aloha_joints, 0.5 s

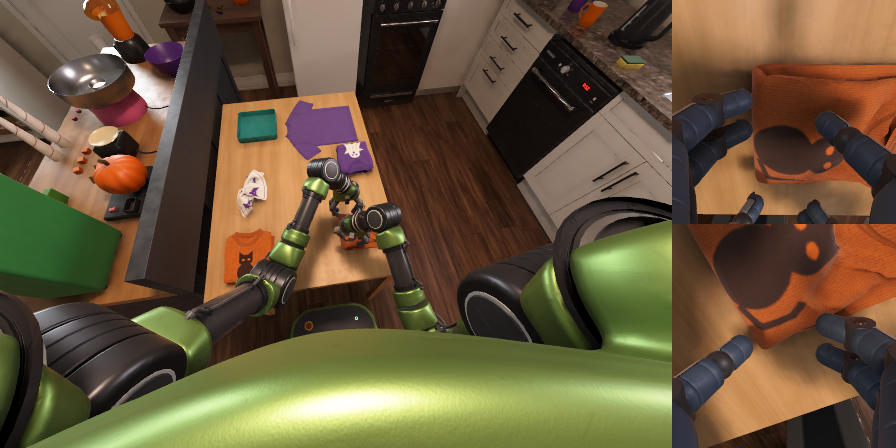R joints -10 -15 126 33 -85 125, 390 -109 74, 7 0 -100, -37 -93 -2, 43, tips 0 -31 145, 12 30 147, -12 30 147. L joints -30 21 84 37 -88 122, 504 -107 75, -7 0 -100, -7 -100 1, 43, tips 0 31 146, 12 -30 147, -12 -30 147. Torso joints 638. Base. Camera 94 -10 822, 43 -6 -90, -15 -99 0
[-0.524, 0.372, 1.466, 0.652, -1.544, 2.133, 0.34, 0.000, 0.031, 0.146, 0.012, -0.030, 0.147, -0.012, -0.030, 0.147, -0.175, -0.263, 2.203, 0.569, -1.480, 2.185, 0.34, 0.000, -0.031, 0.145, 0.012, 0.030, 0.147, -0.012, 0.030, 0.147, 0.638, 0.000, 0.000, 0.000]

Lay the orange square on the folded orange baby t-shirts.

[-0.518, 0.356, 1.393, 0.654, -1.472, 2.081, 0.35, 0.000, 0.030, 0.146, 0.012, -0.029, 0.147, -0.012, -0.029, 0.147, -0.187, -0.276, 2.114, 0.580, -1.389, 2.114, 0.35, 0.000, -0.031, 0.145, 0.012, 0.029, 0.147, -0.012, 0.029, 0.147, 0.638, 0.000, 0.000, 0.000]
